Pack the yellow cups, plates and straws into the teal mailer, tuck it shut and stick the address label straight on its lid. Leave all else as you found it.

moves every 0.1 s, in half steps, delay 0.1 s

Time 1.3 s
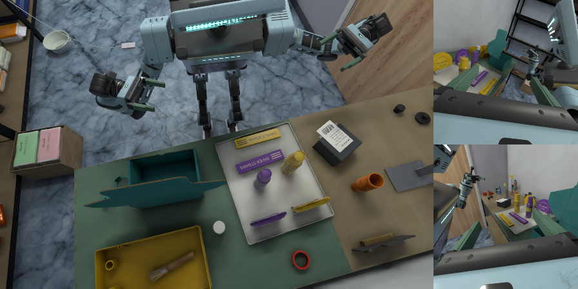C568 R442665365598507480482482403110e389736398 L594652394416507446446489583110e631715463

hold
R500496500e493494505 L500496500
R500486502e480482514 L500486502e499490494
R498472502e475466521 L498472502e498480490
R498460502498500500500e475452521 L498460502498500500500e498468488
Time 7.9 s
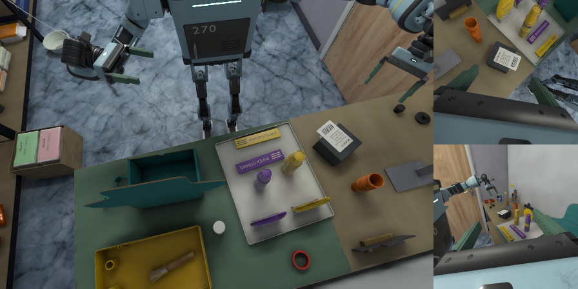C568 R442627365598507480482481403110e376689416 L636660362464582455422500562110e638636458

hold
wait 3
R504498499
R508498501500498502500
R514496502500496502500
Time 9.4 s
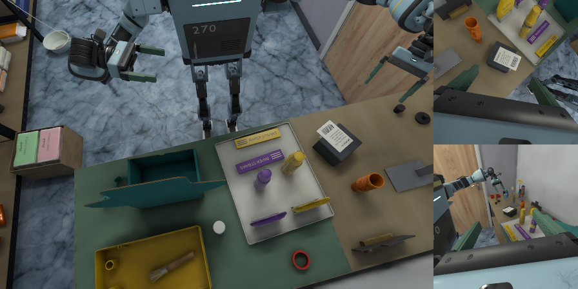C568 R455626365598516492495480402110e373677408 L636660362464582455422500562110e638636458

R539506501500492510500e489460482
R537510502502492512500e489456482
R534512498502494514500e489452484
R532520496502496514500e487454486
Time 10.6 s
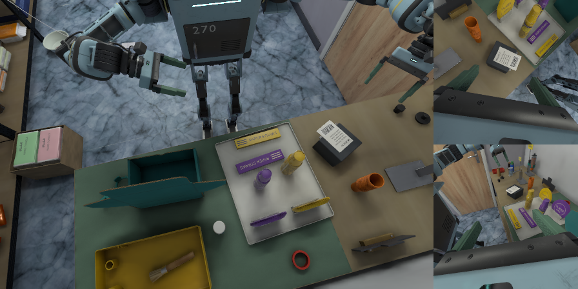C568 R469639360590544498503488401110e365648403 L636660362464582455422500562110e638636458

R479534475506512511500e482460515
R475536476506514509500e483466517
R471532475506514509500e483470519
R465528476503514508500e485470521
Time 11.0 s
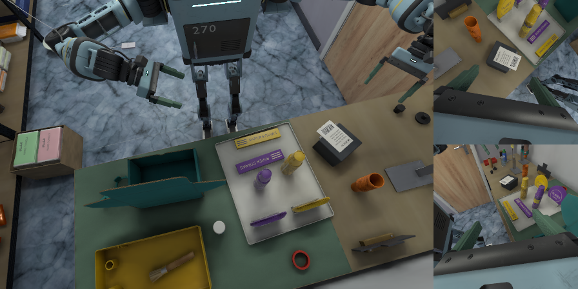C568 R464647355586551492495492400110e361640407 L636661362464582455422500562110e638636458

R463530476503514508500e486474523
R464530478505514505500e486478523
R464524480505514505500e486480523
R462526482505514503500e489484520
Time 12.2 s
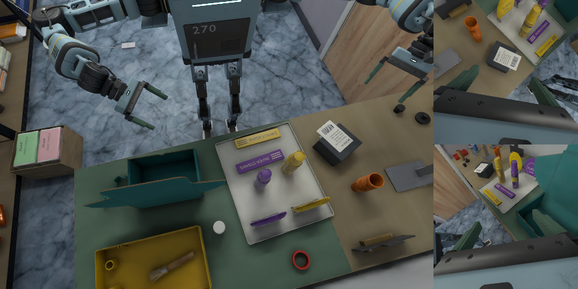C568 R444661344578557475470500405110e355632418 L636660362464582455422500562110e638636458

hold
R498502500
hold
hold
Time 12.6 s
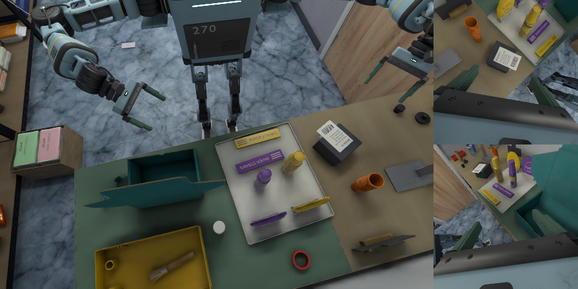C568 R443661344578557474469500405110e354632419 L636660362464582455422500562110e638636458

hold
B501499499
B504495496
B508490493
B512485489
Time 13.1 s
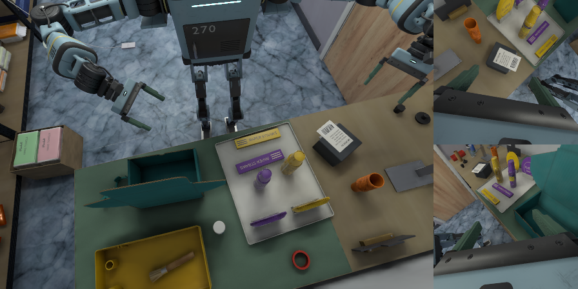C568 R441661343578557473468500405110e352632419 L634660359463582455422500563110e636636455

B516480485
B519475481
B521471479
B524468477
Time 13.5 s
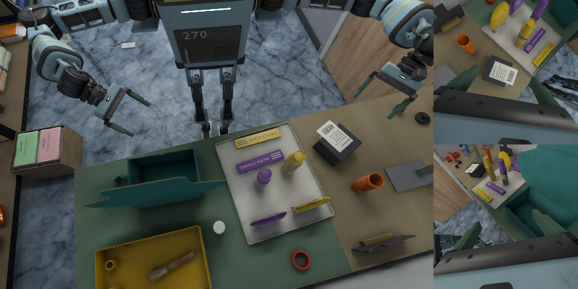C568 R424661337576557469463500407110e340632417 L618660343461582457426500567110e626636438

B526465475
B527464473
B528463472
B528462472
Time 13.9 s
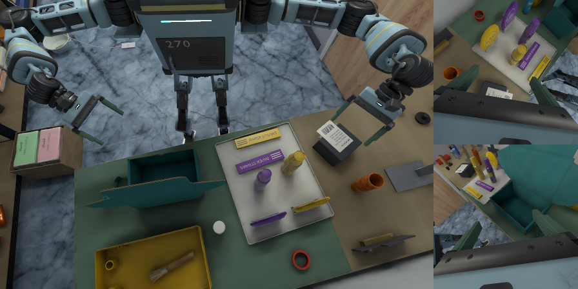C568 R400661330574557463455500410110e323632416 L593660320458582461431500573110e609636415

B528463473
B527464474
B525466475
B523469477
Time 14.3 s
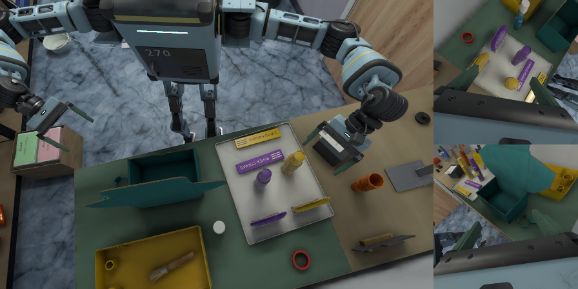C568 R374661324570557458449500414110e305632417 L567660299455582464437500578110e590636392

B521473479
B517477483
B514481486
B511486490
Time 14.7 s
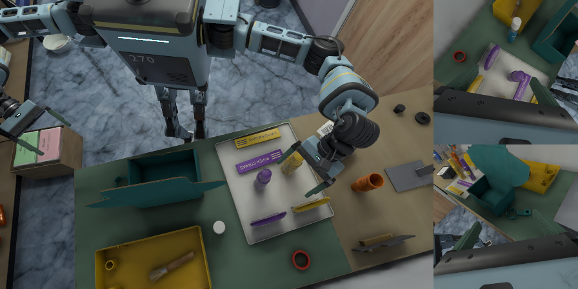C568 R357661322568557454444500417110e293632418 L548660286453582467442500581110e576636378

B507492493
hold
hold
hold
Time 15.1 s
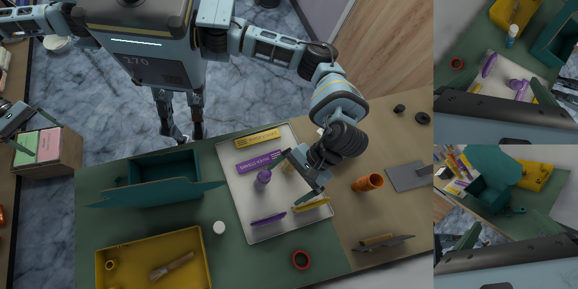C568 R354661321567557453443500418110e290632418 L544660283453582467443500582110e573636375

hold
hold
hold
hold
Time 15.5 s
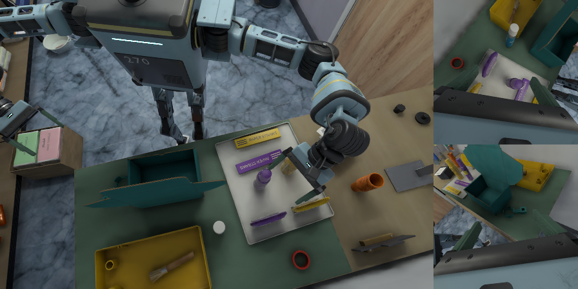C568 R354661321567557453443500418110e290632419 L544660284453582467443500582110e574636375

hold
hold
hold
L506506497505502491460
L511512496509504482460
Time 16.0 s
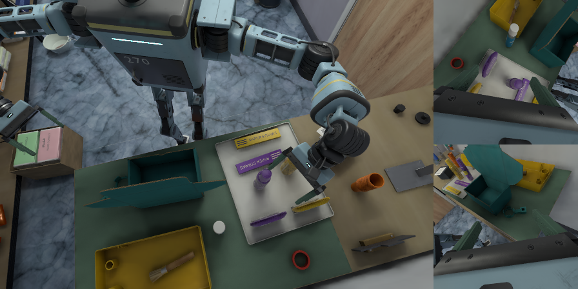C568 R354661322567557453443500418110e290632418 L544660284453582467443500582110e573636375

L515518493512506476460
L517520493515508471500
L519520493515508469500
L519520493515506469460
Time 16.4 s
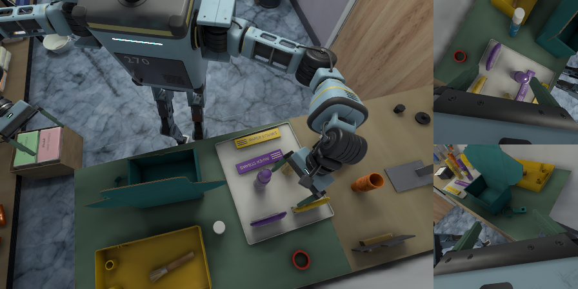C568 R354661322567557453443500418110e290632418 L548664282468592478447502585096e569636366

L521520492515506469460
L521518492515508469468
L519518493515508469500
L519518493515508469500
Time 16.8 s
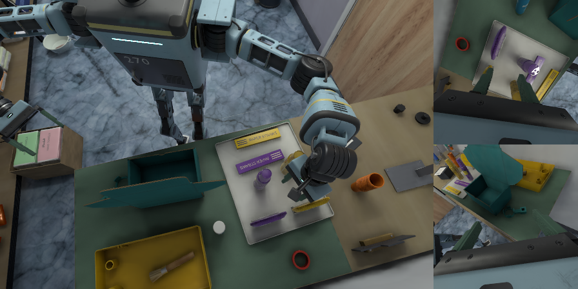C568 R354661322567557453443500418110e290632418 L552669281489599490453504588042e564635358

L521520490515508469500
L522522488515506469500
L524526486515506469500
L526532483515508469500
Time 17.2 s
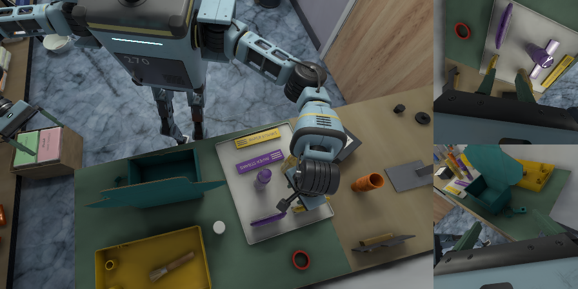C568 R354661322567557453443500418110e290632418 L557673278512599502458504591042e557635351

L529538479515508469500
L530542476515508469500
L530544474515508471500
L526542475514506473500
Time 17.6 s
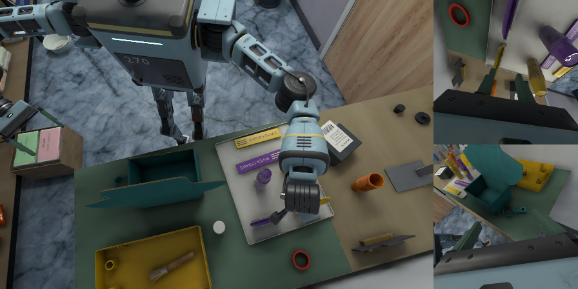C568 R354661322567557453443500418110e290632418 L563682274535593511465502593042e548637343

L521532480509504480500
L514520487506504487500
L507510495
hold
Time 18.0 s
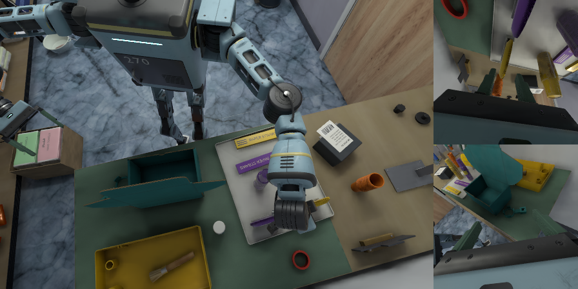C568 R354661322567557453443500418110e290632418 L567688270547587516468500595042e541639338

hold
hold
L511524502500500500497
L519546507
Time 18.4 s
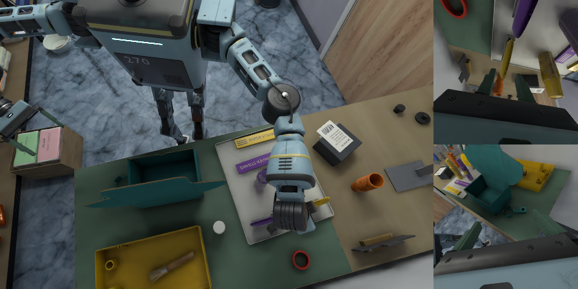C568 R354661322567557453443500418110e290632419 L568690270547587516468500595039e541640338

L526558510500500500497
L526556508
L521546506500500500497
L515530505
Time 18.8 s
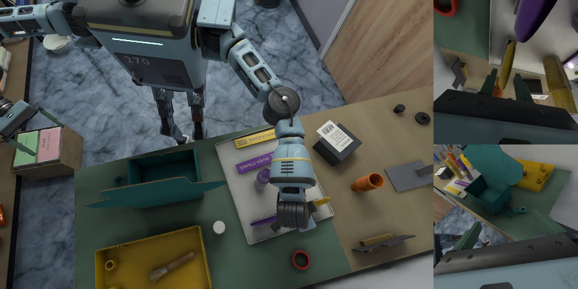C568 R354661322567557453443500418110e290632418 L573701272547587516468500595033e543645339

L507516503500500500497
hold
L500500500500500500497
hold
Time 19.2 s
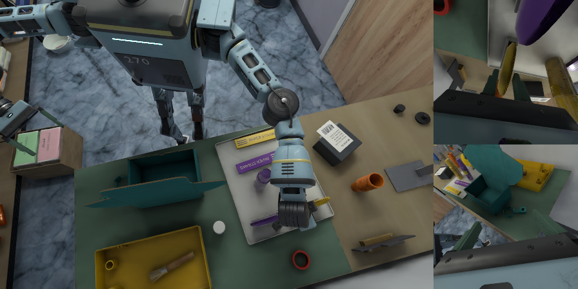C568 R354661322567557453443500418110e290632418 L574703273547587517468500595027e543646339

L500500500500500500497
hold
L500500500500500500497
hold
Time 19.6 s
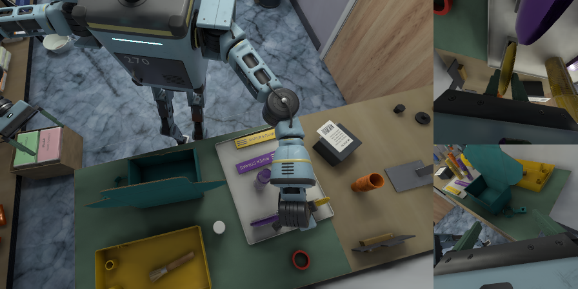C568 R354661322567557453443500418110e290632418 L574703273547587517468500595021e543646339

L500500500500500500497
hold
L500500500500500500497
hold
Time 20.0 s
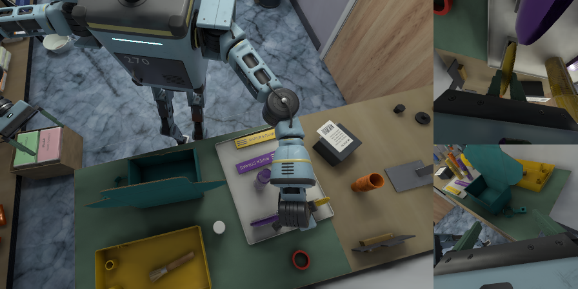C568 R354661322567557453443500418110e290632418 L574703273547587517468499595017e543646339

hold
L500496498498500500497
L500474498
L500446500
L500424502500502500500
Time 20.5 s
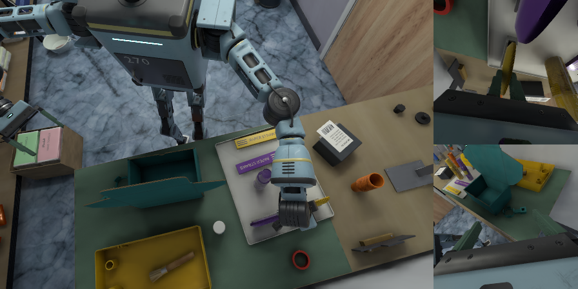C568 R354661321567557453443500418110e290632418 L574700272547587516468500595017e544643340

L501416506500506502500
L502410512497512507500
L503406520495520509500
L502402524494524511500
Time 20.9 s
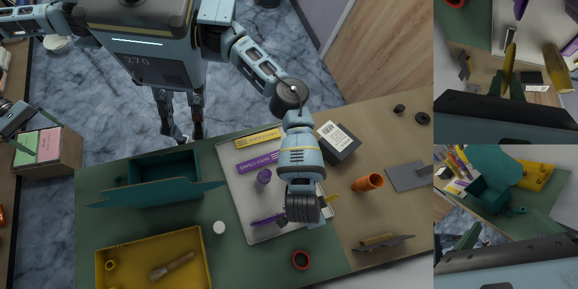C568 R354661321568557453443500418110e290632418 L574681274545589511474501597017e552635346

L501400526494526513500
L493402528495528515500
L483410531493528516500
L470426536493530516500
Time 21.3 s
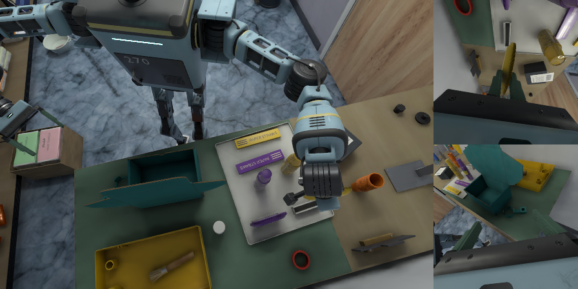C568 R354661322568557453443500418110e290632418 L573660280537593498494504600017e561629356

L456444540495532515500
L442464541495530517500
L430478541493530517500
L422490544493532517500
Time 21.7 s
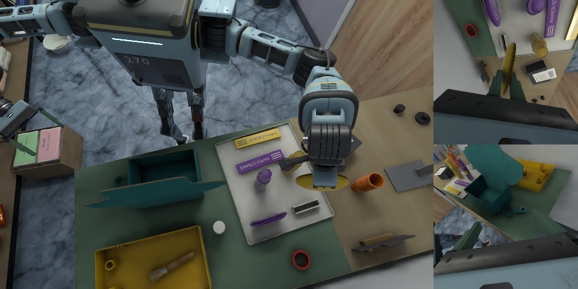C568 R354661322568557453443500418110e290632418 L563649289523596486517510598017e567628365

L417496547493532517500
L415498547493530517500
L413498546493530517500
L412500544495532517500
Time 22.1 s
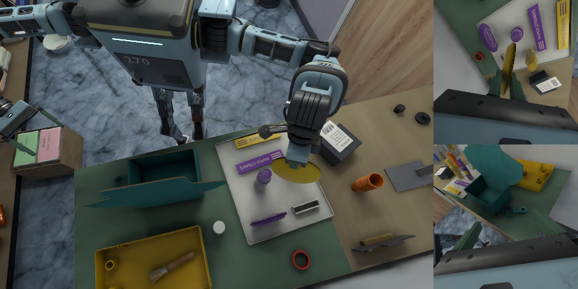C568 R354661322567557453443500418110e290632418 L545648299507597476537520591017e572630372

L412502540495532517500
L411508534493532517500
L410512530493532517500e507498515
L408518522493532517500
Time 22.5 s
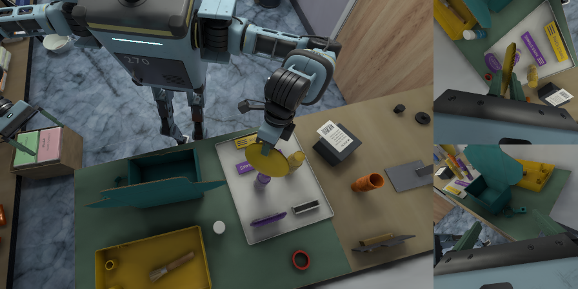C568 R354661322567557453443500418110e290632419 L526648307489595471555530578017e574631376

L407522514493532519500
L406532508495530519500
L407534502493530517500
L404540497493532517500
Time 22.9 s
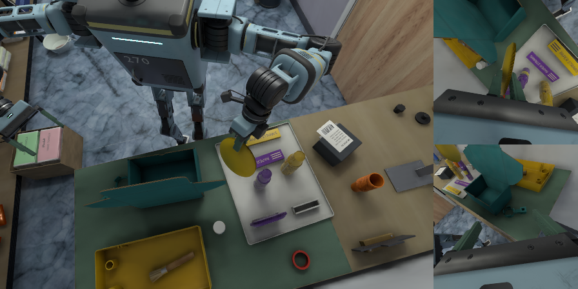C568 R354661322567557453443500418110e291632418 L506653310471591471567541562017e573632375

L404540495493532517500
L404542495493532517500
L403544493493532517500e479510459
L403546489493530517500e474510454
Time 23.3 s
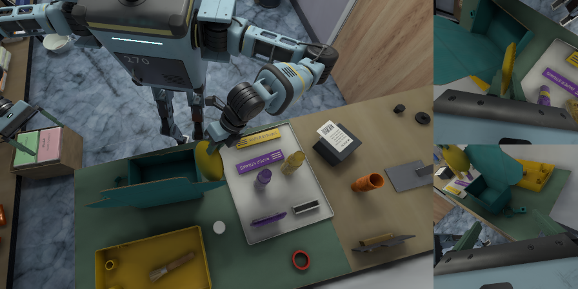C568 R354661322567557453443500418110e290632418 L486662309453585475574553542017e569634367

L404548484495526515500
L405552482494522513500
L407558478496520511500
L412556473497516509500
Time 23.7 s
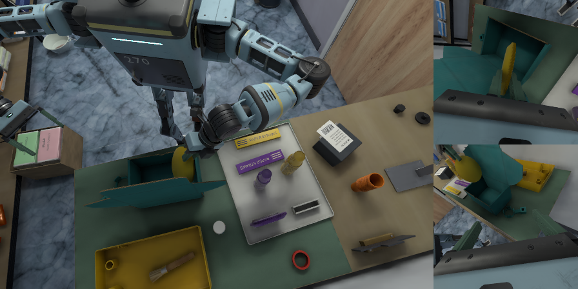C568 R354661322567557453443500418110e290632418 L465673306441579482574562525017e561639355

L414556470497514509500
L418554472497512509500e444526449
L424552475497510507500
L442540480497508505500
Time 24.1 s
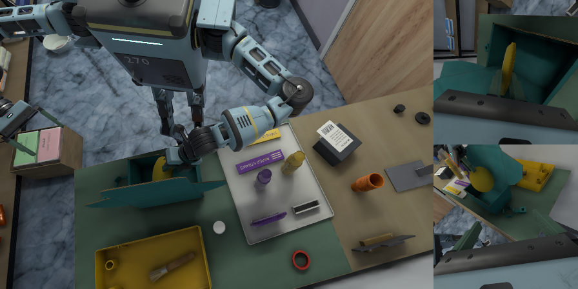C568 R354661321567557453443500418110e290632418 L447684300435575487573566516017e548645343

L461528487497506505500
L480514491
hold
hold
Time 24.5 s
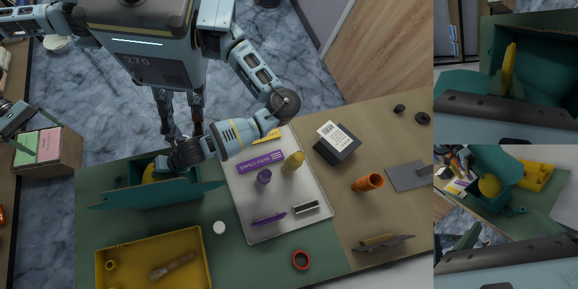C568 R354661322567557453443500418110e290632418 L440689298433573488572568512017e544648340

L500500500
L500502500
L500518500
L500538498
L500552498500498500500
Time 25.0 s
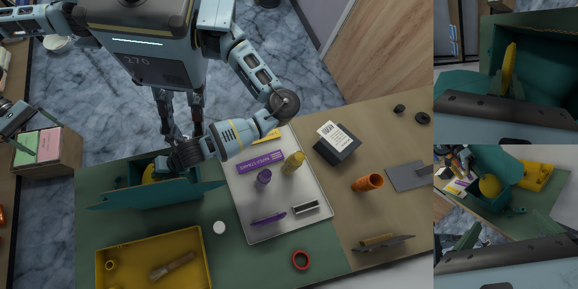C568 R354661322567557453443500418110e290632418 L440692298433573488572568513017e544650341

L500554498
L500548500
L500540498
L500532500
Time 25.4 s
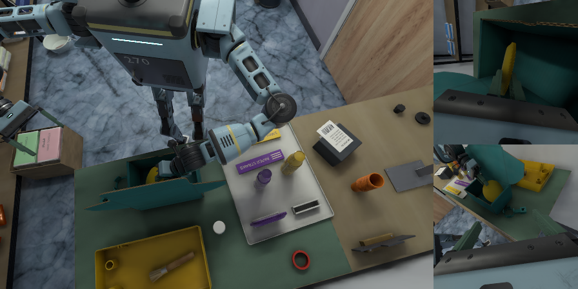C568 R354661322567557453443500418110e290632418 L440703297433573487572568513017e543654341

L500526500500498500538
L502514500
hold
L500502500
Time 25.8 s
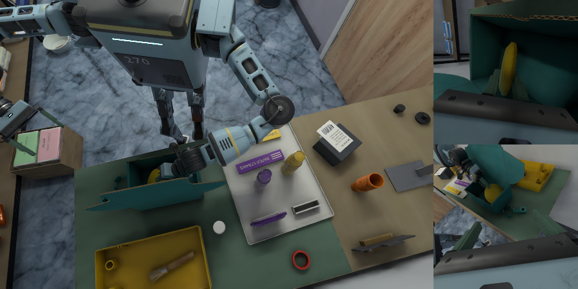C568 R354661322567557453443500418110e290632418 L440708297433573487572568514041e543656341

hold
hold
L500500500500500500540
L504512499503500491540
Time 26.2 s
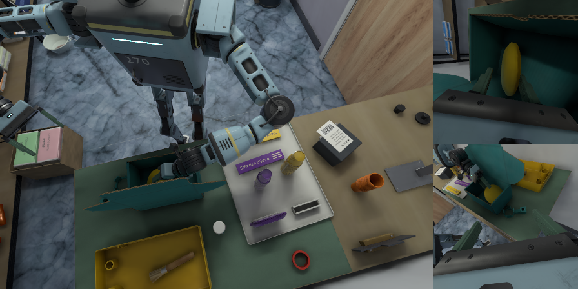C568 R354661322567557453443500418110e290632418 L440708297433573487572568514055e543656341

L510526500503500481540
L513536502504500475540e477486482
L513540504505500471527
L514540502505500471500
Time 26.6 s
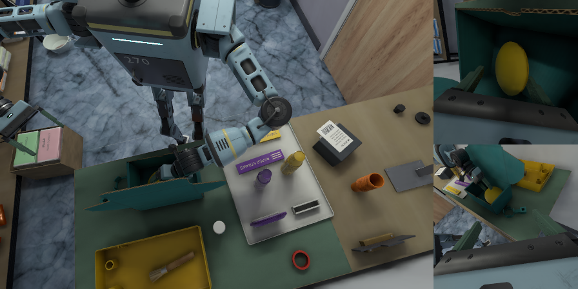C568 R354661322567557453443500418110e290632418 L442714298444582489581557516105e538654338

L514540502505500471500
L513534502504500477500
L509524503503500483500
L504512501
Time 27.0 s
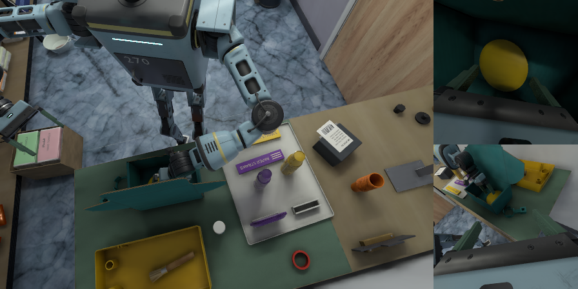C568 R354661322567557453443500418110e290632418 L445722298461592492590540517110e532654335

hold
hold
L504484501
L506468501
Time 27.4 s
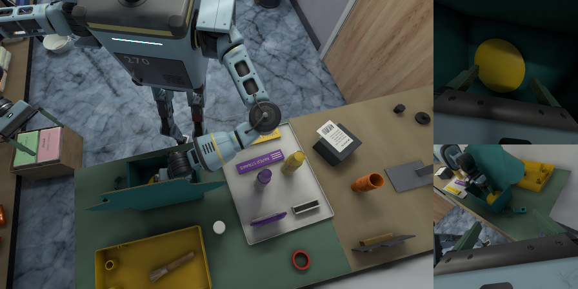C568 R354661322567557453443500418110e290632418 L445723298463593493591538517110e533653335

L506454501500500498500
L507444505
L503424506
L501410508
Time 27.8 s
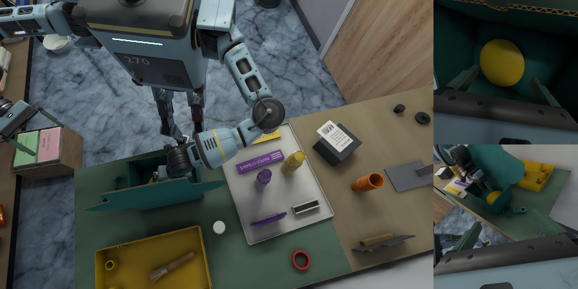C568 R354661322567557453443500418110e290632418 L447711299464593493591537517110e535648335

L504400510502498502500
L511404514507492503460e517454507
L527430518513484504460
L544456521517478507460
